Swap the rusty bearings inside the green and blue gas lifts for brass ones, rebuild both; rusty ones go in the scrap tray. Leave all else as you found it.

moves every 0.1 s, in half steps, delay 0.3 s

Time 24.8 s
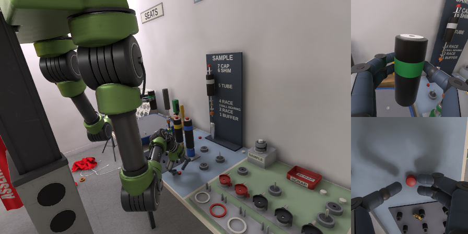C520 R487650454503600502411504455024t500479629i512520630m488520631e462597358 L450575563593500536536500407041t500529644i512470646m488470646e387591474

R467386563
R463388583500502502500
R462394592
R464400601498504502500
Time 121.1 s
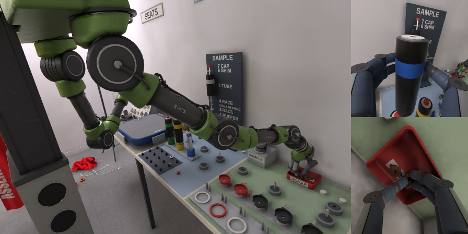C520 R625648423509599505401510492005t500488645i512510647m488511646e526566387 L474554529597500524524500403041t500530645i512471645m488471646e392595460

R498488498
R498480498i500503500
R496472497m500501500
R496458497
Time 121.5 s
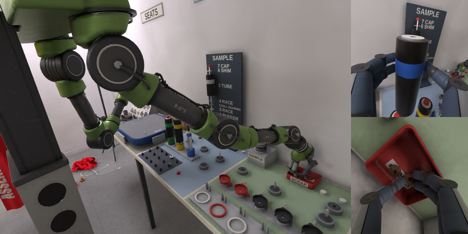C520 R625648423509599505401510492015t500483645i512516646m488516646e527566387 L474554529597500524524500403041t500530645i512471645m488471646e392595460

R492446498
R476436506
R452430515
R411436527498502502500
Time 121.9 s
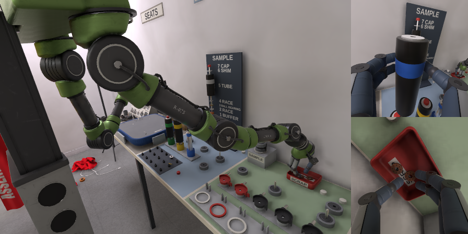C520 R625645423510599505401510492021t500480645i512518646m488518647e525568386 L474554529597500524524500403041t500530645i512471645m488471646e392595460

R376444541498506502500
R350456550500508502500
R337464554499510504500
R332474555499510504500
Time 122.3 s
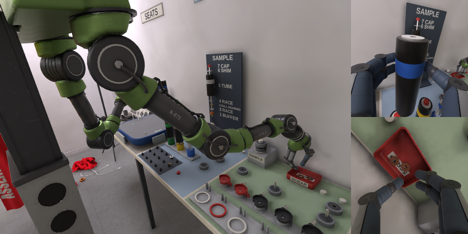C520 R619635425510599505401510492021t500480645i512518646m488518647e517575385 L474554528597500524524500403041t500530645i512471645m488471646e392595460

R330480554499512506500
R330488554499512506500
R330490556499512506500
R330494556499514506500
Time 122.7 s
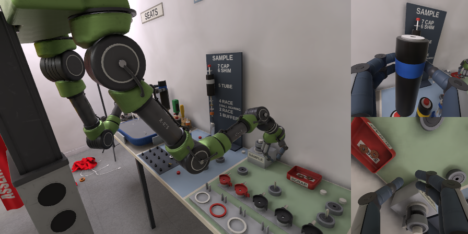C520 R595628433509600504400509497021t500480645i512519646m488518647e500586384 L474554529597500524524500403041t500530645i512471645m488471646e392595460

R330496556499514506500
R330498556499514506500
R330500556499514506500
R330502556499514506500
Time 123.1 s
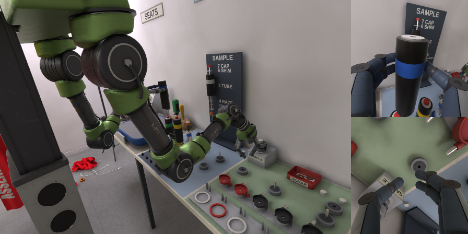C520 R567626442507600503400507503021t500480645i512519646m488518647e485591382 L474554529597500524524500403041t500530645i512471645m488471646e392595460

R330504556499514506500
R330508556499514506500
R330510556499512506500
R330512556499512506500
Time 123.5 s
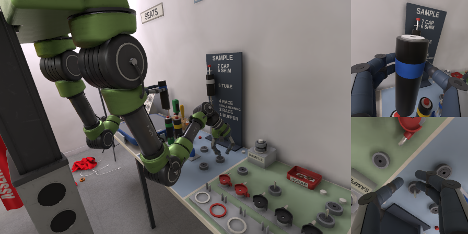C520 R540626451505600502401504511021t500480645i512519646m488518647e476594381 L474554529597500524524500403041t500530645i512471645m488471646e392595460

R332514557499510504500
R332518557499510504500
R334522555
R346528549499504504500
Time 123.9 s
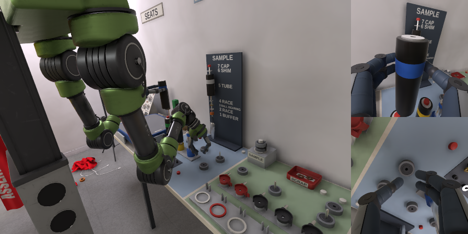C520 R513627460502600501402502518021t500480645i512519646m488518647e469594383 L474554529597500524524500403041t500530645i512471645m488471646e392595460

R365534543
R400536531
R437538518 L501496496
R468526508
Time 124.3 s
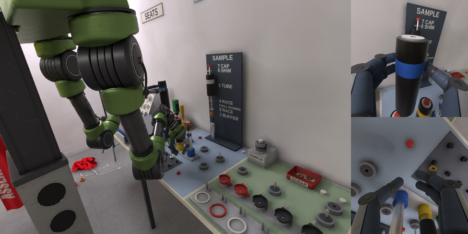C520 R487631469501600500403501522021t500480645i512519646m488518647e464593388 L474554529597500524524500403041t500530645i512471645m488471646e392595460

R487516502
hold
hold
hold
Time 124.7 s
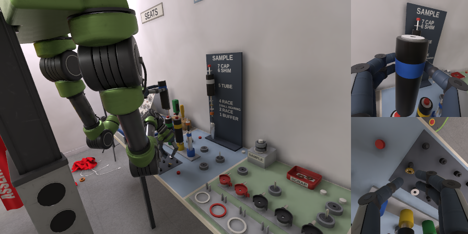C520 R474637473500600500403500523021t500480645i512519646m488518647e460592392 L474554529597500524524500403041t500530645i512471645m488471646e392595460

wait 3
R501498496
R501498494
hold
R501498496
hold
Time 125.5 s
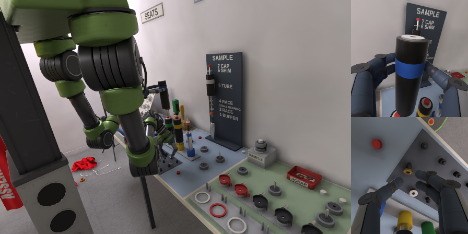C520 R473638474500600500403500523021t500480645i512519646m488518647e460592392 L474554529597500524524500403041t500530645i512471645m488471646e392595460

hold
R496516489t500498500i500501500m500502500
R493532482
R492546480t500499500
R495548485i500501500
